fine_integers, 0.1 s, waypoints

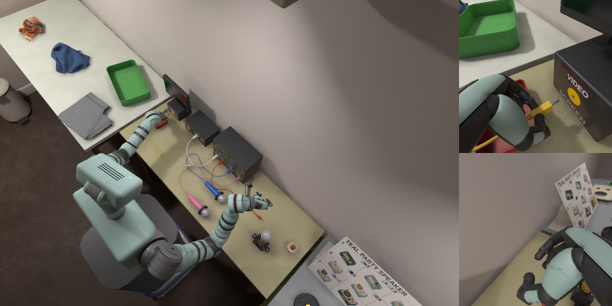R 534 -295 292, 66 30 -69, 26 -95 -17, 13, tips 14 21 90, 14 58 92, 5 36 63. L 545 525 38, 55 -19 -81, -3 -98 21, 1, tips 15 -29 90, 15 -48 91, 5 -38 53. Base. Camera 90 -443 1464, 36 32 -88, 73 -68 6
53429,-29542,29249,-26583,-2564,-10866,1332,1417,2104,9048,1409,5775,9186,532,3618,6257,54497,52499,3844,28031,507,8437,110,1518,-2925,9016,1541,-4789,9109,527,-3802,5290,0,0,0

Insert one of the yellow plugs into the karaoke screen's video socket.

53398,-29525,29266,-26544,-2400,-10868,1385,1336,2064,9032,1410,5827,9236,534,3624,6186,55376,52581,3296,28076,664,8425,0,1847,-4512,8198,1836,-3343,8157,525,-3817,5222,-7,-6,0
